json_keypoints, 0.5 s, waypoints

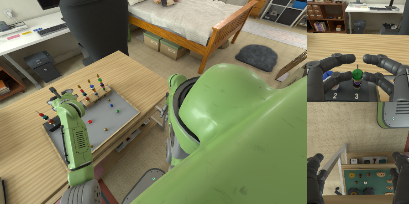R 286 -450 -5, 0 0 -100, 1 100 0, 126, tips 18 -74 147, 18 74 147, -18 74 147, -18 -74 147. L 723 -30 150, 91 -1 -41, -1 -100 0, 11, tips 18 15 129, 18 -12 129, -18 -17 130, -18 17 130. Base. Camera 83 -56 669, 40 -44 -81, -74 -68 0
{"right": {"points": [286.7, -449.9, 114.9, 285.8, -522.7, -5.2, 287.1, -376.6, -4.9], "thumb": [18.4, -73.8, 146.7], "index": [18.4, 73.7, 146.7], "middle": [-18.4, 73.7, 146.7], "ring": [-18.4, -73.7, 146.7]}, "left": {"points": [613.3, -28.9, 199.1, 722.6, -45.3, 149.9, 722.9, -14.1, 150.0], "thumb": [18.4, 15.4, 129.5], "index": [18.4, -11.8, 128.9], "middle": [-18.4, -17.0, 130.4], "ring": [-18.4, 16.6, 130.1]}, "base": [0.0, 0.0, 0.000]}

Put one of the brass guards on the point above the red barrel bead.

{"right": {"points": [286.1, -449.5, 115.3, 285.2, -522.4, -4.8, 286.5, -376.3, -4.6]}, "left": {"points": [563.7, -76.0, 184.5, 670.9, -101.7, 131.9, 672.5, -56.8, 132.4], "thumb": [18.4, 20.4, 130.5], "index": [18.4, -20.8, 129.9], "middle": [-18.4, -19.5, 130.7], "ring": [-18.4, 20.6, 130.1]}, "base": [-0.1, 0.1, 0.000]}
